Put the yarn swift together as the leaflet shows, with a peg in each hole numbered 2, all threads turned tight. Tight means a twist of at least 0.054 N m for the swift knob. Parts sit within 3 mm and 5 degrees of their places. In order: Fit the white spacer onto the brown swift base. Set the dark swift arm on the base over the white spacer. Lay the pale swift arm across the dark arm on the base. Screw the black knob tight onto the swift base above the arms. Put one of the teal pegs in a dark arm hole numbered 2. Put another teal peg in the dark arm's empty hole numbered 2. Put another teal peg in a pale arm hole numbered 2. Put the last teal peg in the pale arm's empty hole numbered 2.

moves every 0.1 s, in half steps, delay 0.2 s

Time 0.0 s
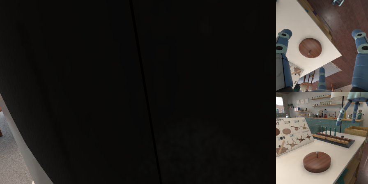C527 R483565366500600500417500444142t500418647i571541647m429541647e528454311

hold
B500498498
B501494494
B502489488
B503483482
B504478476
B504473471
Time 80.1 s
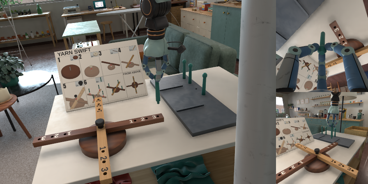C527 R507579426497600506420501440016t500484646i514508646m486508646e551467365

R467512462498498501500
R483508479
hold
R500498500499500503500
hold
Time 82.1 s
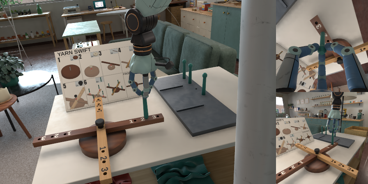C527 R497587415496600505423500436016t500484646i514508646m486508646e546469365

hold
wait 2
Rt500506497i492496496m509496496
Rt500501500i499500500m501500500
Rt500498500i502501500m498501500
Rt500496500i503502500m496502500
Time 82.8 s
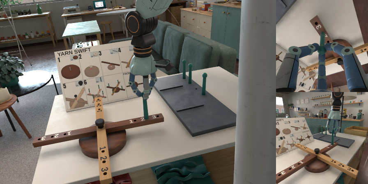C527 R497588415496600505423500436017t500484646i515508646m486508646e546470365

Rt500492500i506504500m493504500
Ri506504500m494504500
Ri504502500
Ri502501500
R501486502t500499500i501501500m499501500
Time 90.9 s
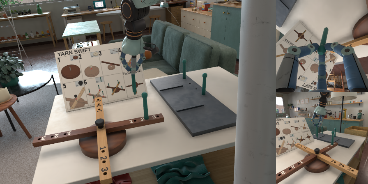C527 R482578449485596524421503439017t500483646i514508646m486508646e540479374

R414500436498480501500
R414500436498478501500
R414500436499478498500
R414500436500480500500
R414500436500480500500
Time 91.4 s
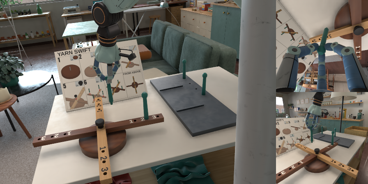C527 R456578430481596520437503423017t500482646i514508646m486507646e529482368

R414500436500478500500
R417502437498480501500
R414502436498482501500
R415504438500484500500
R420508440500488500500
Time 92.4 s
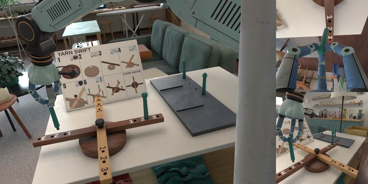C527 R415581399478597514458504409017t500482646i514508646m486507646e505501357

hold
R500498500t500513494i486491492m514492492
hold
R501502502
R503506503
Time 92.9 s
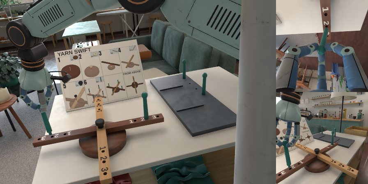C527 R412582397477596513459503409017t500482646i514508646m486507646e504502357

R503508503
R503510501
R502510499
R500510500
R500510500
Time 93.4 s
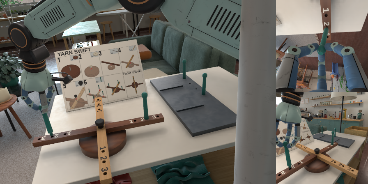C527 R412584397477596513459503409017t500483646i514508646m486507646e504502357

R500510500
R500508500
R500508500
R500510500
R500510500
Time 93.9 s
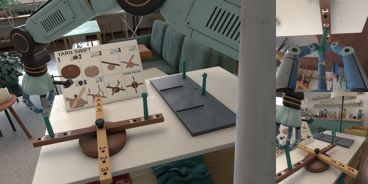C527 R412586397477596513459503409017t500483646i514508646m486507646e504503357

R500506500
hold
hold
R500502500t500507497i493495496m507495496
Rt500499500i499500500m501500500
Rt500498500i502501500m498501500
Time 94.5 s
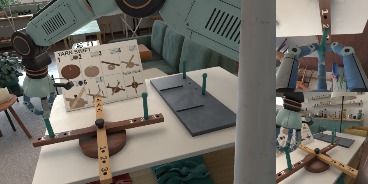C527 R412588397477596514459503409017t500482646i514508646m486507646e504503357

Rt500496500i503502500m497502500
Rt500493500i507504500m493504500
Ri507504500m493505500
Rt500497500i505503500m495503500
hold
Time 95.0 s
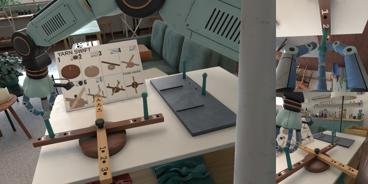C527 R412588397477596513459503409032t500475646i520511646m480511646e504503357

R504486498
R511460495
R529446503500502500500
R552450521499504498500
R574464536499506498500
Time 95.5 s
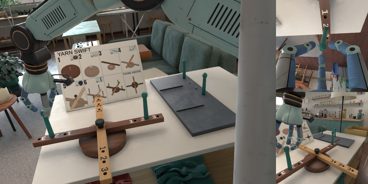C527 R415581397477596514458503409036t500474646i523513646m477513646e507497357

R587482546497510499500
R592492548497514497500
R592498548496516495500
R594500547494520496500
R591500546494522496500
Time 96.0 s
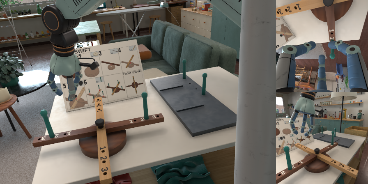C527 R439576409480597514449502414036t500474646i523513646m477513646e521483361

R592498548496522495500
R592498548496522495500
R592500548494522496500
R592500548494522496500
R592500548494522496500
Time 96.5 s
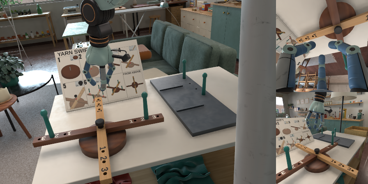C527 R464576422485598512432499427036t500474646i523513646m477513646e534476365

R591500546496522495500
R592500548496522495500
R592500548494522496500
R592500548494522496500
R592500548496522495500
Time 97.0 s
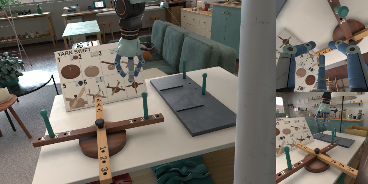C527 R493576436491599509417497445036t500474646i523513646m477513646e545473370

R592500548496522495500
R594500547496522495500
R592502548497522497500
R592506548495522498500
R594512547494522496500
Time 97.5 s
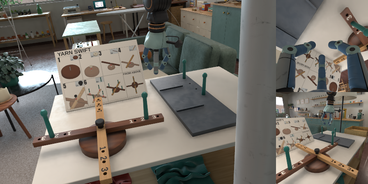C527 R516576448494600507408498461036t500474646i523513646m477513646e554473375

R592518548496524495500
R589524547496522495500
R592526548496522495500
R589530545497520497500
R588534543497516497500
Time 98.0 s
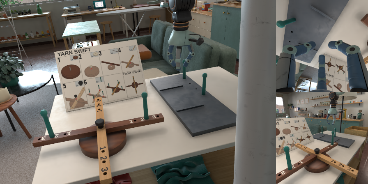C527 R544582462499600502401499484036t500474646i523513646m477513646e562479385

R583534541497512497500
R575534540499508498500
R562528533501506497500
R550522525
R533516516
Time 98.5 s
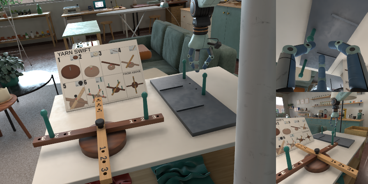C527 R565591472500600500400500493036t500474646i523513646m477513646e570489394

R514508507
hold
hold
hold
hold
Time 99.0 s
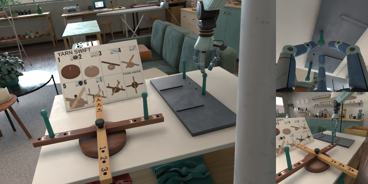C527 R568592473501600500400501493036t500474646i523513646m477513646e572491396

R504516498
R507532497
R507536497
R502528499
R499516498
hold
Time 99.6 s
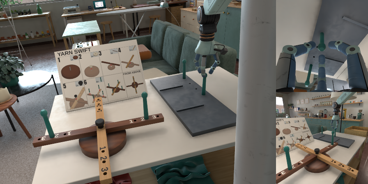C527 R569599473501600500400501493036t500474646i523513646m477513646e572494398

R500500500
Rt500504500i496498500m504498500
hold
Rt500504500i496498500m504498500
Rt500504500i496498500m504498500
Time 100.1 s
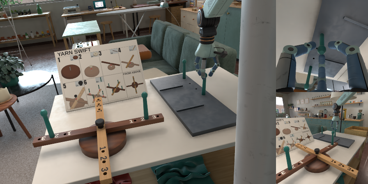C527 R569600473501600500400501493029t500478646i520511646m480511646e572494398

Rt500504500i496498500m504498500
Rt500504500i496498500m504498500
Rt500504500i496498500m504498500
Rt500504500i496498500m504498500
Rt500502499i496497498m504498498
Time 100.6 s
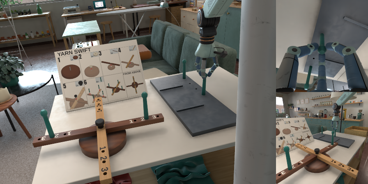C527 R569600473501600500400501493019t500483647i515509647m485509647e572494398

Rt500507496i490494494m510494494
Rt500511494i484491490m516491490
Rt500512494
R500498500
R500488500
R500476500
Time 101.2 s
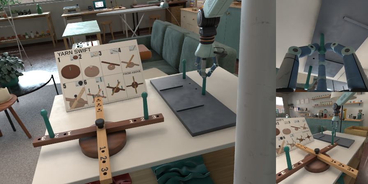C527 R569600473501600500400501493016t500484646i514508646m486508646e572494398

R500466500
R500464500
R500478500
R500492500
hold
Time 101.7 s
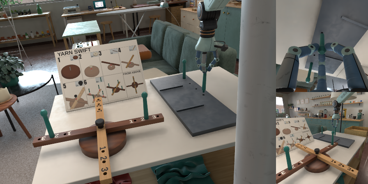C527 R569592473501600500400501493016t500484646i514508646m486508646e572490396

hold
R481492482
R462480462500498500500
R448470444500492500500
R440464434498488501500
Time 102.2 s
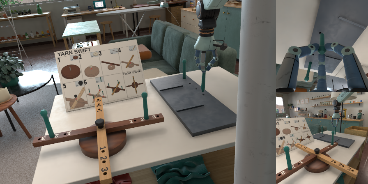C527 R563589467501600500400501491016t500484646i514508646m486508646e570487393

R435464430498484501500
R431464429498478501500
R427468425498474501500
R426474423498474501500
R426482423500472500500
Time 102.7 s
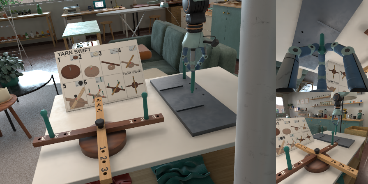C527 R546581450500600500403500475016t500484646i514508646m486508646e564473378

R426488423500472500500
R425494421497472499500
R426498423497472499500
R423500422498470501500
R425500421498472501500
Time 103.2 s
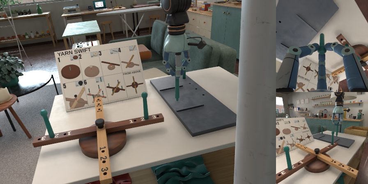C527 R526578428502600501413502450016t500484646i514508646m486508646e558466365

R424498419498472501500
R425500421498472501500
R423500422498472501500
R423500420498472501500
R423500420498470501500
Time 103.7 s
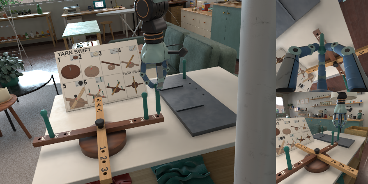C527 R505578406502600501430502429016t500484646i514508646m486508646e552463357

R424500419498470501500
R425500421498472501500
R425500421498474501500
R424504423498476501500
R424506423498478501500
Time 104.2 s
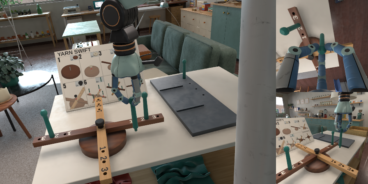C527 R484578384502600501451502413016t500484646i514508646m486508646e544464351

R431510429498484501500
R437512433499488503500
R451512447
R464510461498498501500
R481506480
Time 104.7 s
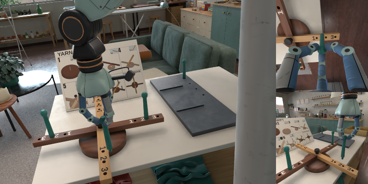C527 R466581366502600501464502407016t500484646i514508646m486508646e532468346

hold
hold
hold
R500502500
R500506500
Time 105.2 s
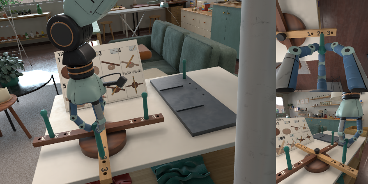C527 R463581363502600500464501407016t500484646i514508646m486508646e531469346

R501508502
R503510501
R502510499
R500510500
R498510501
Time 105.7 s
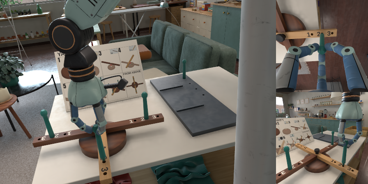C527 R464584363502600500464501407016t500484646i514508646m486508646e530469346

R500512500
R500512500
R500510500
R497510499
R499510498
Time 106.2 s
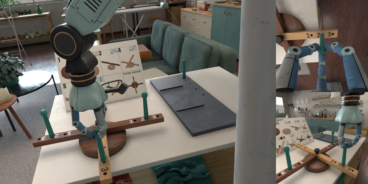C527 R464587363502600500464501407016t500484646i514508646m486508646e528471347

R500508500
hold
R500502500
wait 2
Rt500509496i488494494m511494494
Rt500503499i496498498m504498498
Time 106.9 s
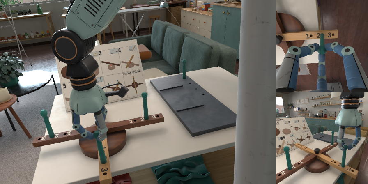C527 R463589363502600500464501407018t500483646i515508646m485508646e527471347

Rt500499500i501500500m499500500
Rt500497500i503501500m498501500
Rt500495500i504502500m496502500
Rt500492500i507504500m493504500
Rt500494500i505503500m495504500
hold
R500496500t500496500i504503500m496503500
R501474502
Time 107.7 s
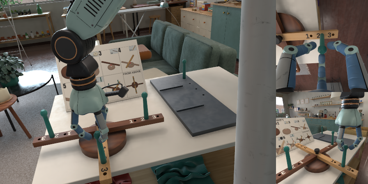C527 R463589363502600500464501407033t500475646i521512646m479512646e527471347

R505452511
R521452539501502502500
R538466569503502501500
R550484587504504500500
R553496590505508502500
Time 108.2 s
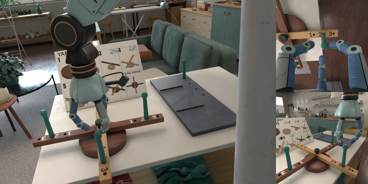C527 R467580369501600501463501407041t500471646i525514646m475515646e535467348

R554500592508510503500
R554498592510512504500
R554500592510514504500
R554500592510514504500
R554500592510514504500
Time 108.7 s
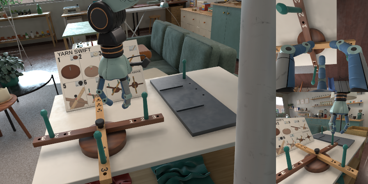C527 R483578397498600508454506411042t500471646i525515646m475515646e543465355

R555500594510514504500
R553500595513514505500
R555500594513514505500
R553500590510514504500
R553500590510514504500
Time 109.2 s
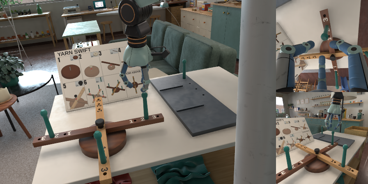C527 R498578423494598518442511419042t500471646i525515646m475515646e550466361

R552500593510514504500
R555502594510514504500
R554502592513514505500
R552500593513514505500
R552500593510514504500
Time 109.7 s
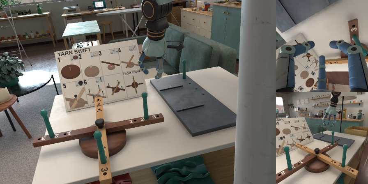C527 R512578446493596526433515427042t500471646i525515646m475515646e554470370

R552502591510514504500
R555504594513514505500
R554506592513514505500
R552510591510514504500
R552514591510514504500
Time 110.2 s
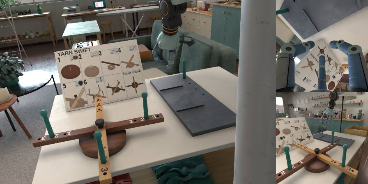C527 R527579472492593537423518439042t500471646i525515646m475515646e558477381

R552518591511514506500
R552522591511512506500
R551526589510510504500
R551528589510510502500
R548528584507508501500
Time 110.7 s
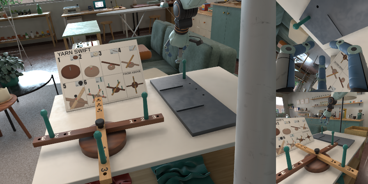C527 R542583498493589546415519450042t500471646i525515646m475515646e563491395

R539526572505504502500
R535524561
R525518544503502501500
R512510523
hold
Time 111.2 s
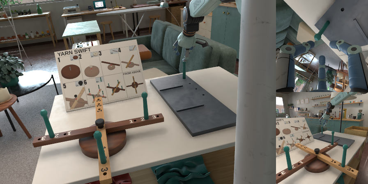C527 R554590518494587549413519455042t500471646i525515646m475515646e567510406

hold
hold
R503514503
R505528507
R505534511
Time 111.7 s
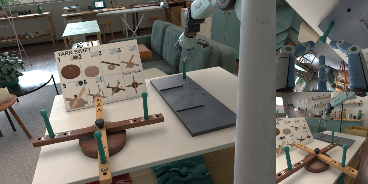C527 R555591520494586550412519456042t500471646i525515646m475515646e568511406

R504532514500502500500
R501528513
R499520509
R500510504
hold
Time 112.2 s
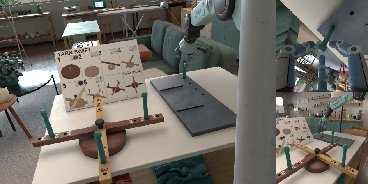C527 R556599523494587550412519456042t500471646i525515646m475515646e568520409

hold
Rt500504500i496498500m504498500
hold
Rt500504500m504498500
Rt500504500i496498500m504497500
Rt500504500i497498500m504497500
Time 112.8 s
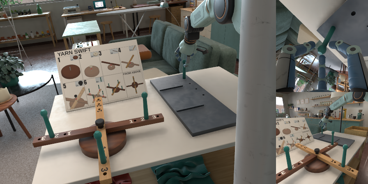C527 R556600523494587550412519456035t500475646i522513646m478513646e568520409

Rt500504500i496498500m504498500
R500502500t500504500i496498500m504498500
Rt500504500i496498500m504498500
Rt500504500i496497500m504497500
Rt500504500i496497500m504497500
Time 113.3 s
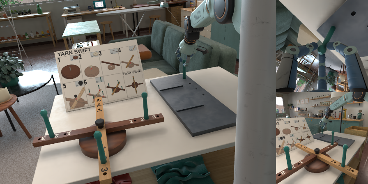C527 R556600523494587550412519456023t500481646i517510646m484510647e568520409

Rt500502499i496498498m504497498
Rt500507496i491494494m510494494
Rt500512494i485491491m516491490
Rt500512494
R500496500
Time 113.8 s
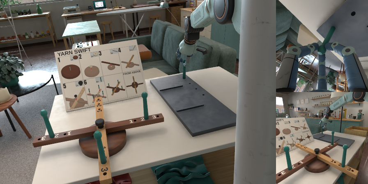C527 R556600523494587550412519456017t500483646i515508646m486508646e568520409

R500486500
R500476500
R500468500
R498466501
R499476503
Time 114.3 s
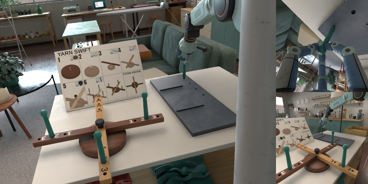C527 R556596523494587550412519456017t500483646i515508646m486508646e568518409

R500492500
hold
hold
R481492486
R458482472500498500500
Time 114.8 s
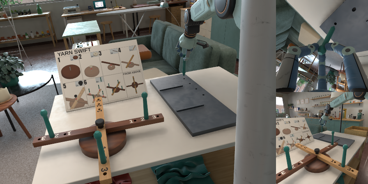C527 R555592523494587550412519456017t500483646i515508646m486508646e568517408

R440472460499494498500
R430468452499492498500
R425464447497490499500
R423464446498486501500
R418468446498482501500
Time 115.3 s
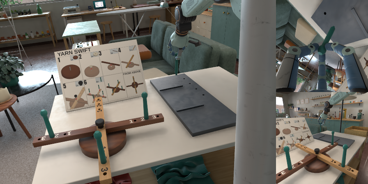C527 R539585512492587549415520451017t500483646i515508646m486508646e561502401

R418474444497480499500
R415482443497480499500
R418488444497482499500
R417492442497482499500
R415496443498482501500
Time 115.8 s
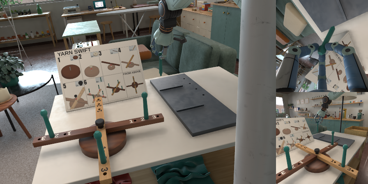C527 R516579496485587546425520437017t500483646i515508646m486508646e553491392

R414500441498482501500
R414500441499480498500
R414500441499480498500
R417500442498482501500
R415500443498482501500
